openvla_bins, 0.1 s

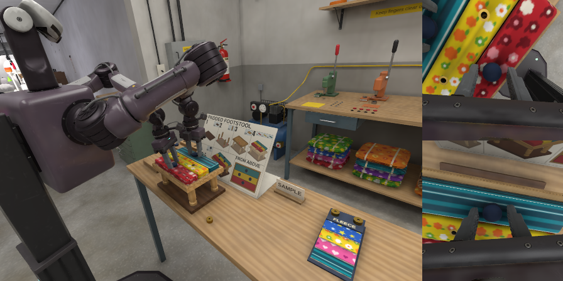R -73 55 928, 9 91 41, 84 15 -53, 44. L -158 92 861, 28 90 34, -31 42 -85, 44. Base. Camera 589, -10 -91 -41

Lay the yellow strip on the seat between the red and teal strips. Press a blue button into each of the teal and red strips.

128 128 128 128 128 128 103 128 128 128 128 128 128 103 128 128 128
